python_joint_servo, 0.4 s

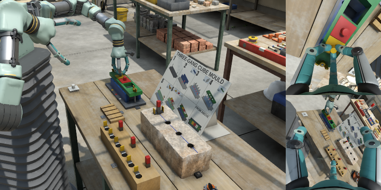R joints 69 35 -20 136 -114 110 -107, 358 -68 466, 19 79 -58, 97 -23 2, 142, tips 0 -82 147, 71 41 147, -71 41 147. L joints 77 82 -97 106 -115 75 -75, 392 462 110, 9 -12 -99, 20 -97 13, 12, tips 0 14 145, 12 -7 146, -12 -7 146. Torso joints 455. Base. Camera 881 -1012 831, -21 85 -49, 97 24 0
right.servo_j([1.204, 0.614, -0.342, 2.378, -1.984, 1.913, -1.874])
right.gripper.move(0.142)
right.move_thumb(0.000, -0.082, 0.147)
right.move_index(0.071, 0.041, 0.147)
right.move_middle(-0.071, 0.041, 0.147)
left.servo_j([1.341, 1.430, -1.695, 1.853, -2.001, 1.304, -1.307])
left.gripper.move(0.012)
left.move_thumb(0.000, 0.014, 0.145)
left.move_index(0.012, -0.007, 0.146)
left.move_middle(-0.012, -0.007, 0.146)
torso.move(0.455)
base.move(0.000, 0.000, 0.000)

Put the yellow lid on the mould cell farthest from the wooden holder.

left.servo_j([1.348, 1.434, -1.689, 1.859, -2.003, 1.320, -1.311])
left.gripper.move(0.000)
left.move_thumb(0.000, 0.002, 0.139)
left.move_index(-0.005, 0.003, 0.135)
left.move_middle(0.006, 0.004, 0.135)
base.move(0.000, 0.000, -0.001)
